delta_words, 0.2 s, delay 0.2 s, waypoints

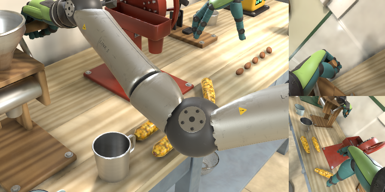R 197 373 814, 0 100 0, -99 0 11, 96, tips 15 -12 123, 21 106 124, 4 106 125, -13 107 122, -28 104 102. L -256 356 785, -42 85 32, 62 52 -58, 0, tips 14 -45 122, 23 -48 125, 3 -48 124, -12 -46 122, -27 -52 109. Camera 605, 0 57 82, 100 0 0

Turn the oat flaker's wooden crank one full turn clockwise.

R right 0 tipaway 0 L left 30 down 60 away 30 tipnear 1 tipright 1t500502500i499498500m500497501r500496500l500499500
